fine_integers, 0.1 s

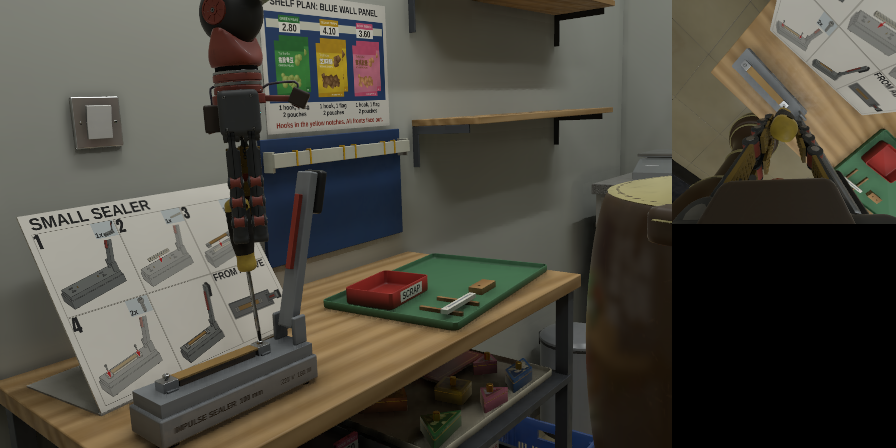R 500 390 241, -1 -1 -100, 95 -33 0, 31. Camera -318 636 380, 90 -41 -17, -42 -90 -5
49955,38984,24130,25545,18219,-195,3098

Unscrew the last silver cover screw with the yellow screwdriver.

49874,38986,24139,29216,11507,-225,2157
